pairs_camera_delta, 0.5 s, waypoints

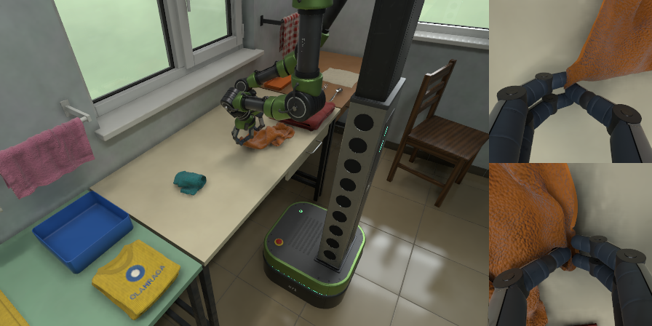R 58 -174 1530, 3 78 62, -77 -38 52, 0, tips 0 -8 142, 12 9 145, -12 8 144. L -14 -97 1344, -15 69 71, 98 2 19, 0, tips 0 3 141, 12 -8 145, -12 -2 143. Base. Camera 979, -3 -78 -62

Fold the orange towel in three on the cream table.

R: position x=+4 y=-14 z=-8 rotation rx=+1.5 ry=+2.2 rz=+4.8 grip=-1 thumb thumb_x=+0 thumb_y=+17 thumb_z=-9 index index_x=+0 index_y=-17 index_z=-8 middle middle_x=+0 middle_y=-16 middle_z=-8 | L: position x=-2 y=-6 z=-5 thumb thumb_x=+0 thumb_y=-17 thumb_z=-10 index index_x=+0 index_y=+18 index_z=-9 middle middle_x=+0 middle_y=+11 middle_z=-6 | base forward=+0 left=+0 turn_left=+0.0
